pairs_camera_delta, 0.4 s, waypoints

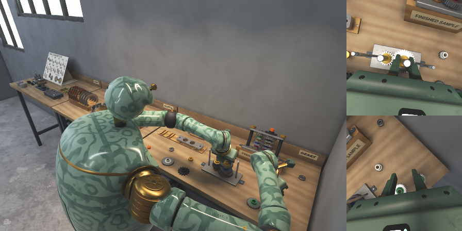R 415 300 857, 48 66 58, 36 45 -82, 41. L 263 219 1036, 32 57 76, 77 30 -56, 22. Base. Camera 1648, -2 -87 -49

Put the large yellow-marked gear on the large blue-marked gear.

R: position x=+0 y=+0 z=+0 | L: position x=-1 y=+14 z=+8 rotation rx=+0.0 ry=+0.0 rz=+0.1 grip=+15 | base forward=+0 left=+0 turn_left=+0.0
